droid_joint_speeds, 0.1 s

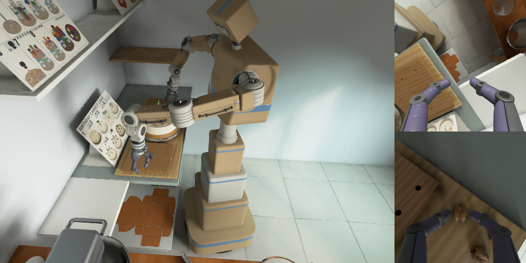R joints 62 64 -120 80 -33 -25 -93, 289 -590 866, 12 -33 -93, -94 -35 0, 33, tips 0 -25 146, 0 25 146. L joints 83 14 -97 42 -78 2 -13, 500 257 1021, 1 0 -100, 66 75 1, 34, tips 0 26 146, 0 -26 147. Torso joints 694. Base. Camera 404 1095 1893, -15 -77 -62, -98 17 3

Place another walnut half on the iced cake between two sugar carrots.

[-0.08, -0.06, -0.01, -0.12, 0.08, 0.05, -0.01, 0.73, 0.000, 0.000, 0.000, 0.000, 0.000, 0.000, 0.00, -0.01, 0.00, -0.01, 0.00, 0.00, 0.00, 0.73, 0.000, 0.000, 0.000, 0.000, 0.000, 0.000, 0.000, 0.000, 0.000, 0.00]
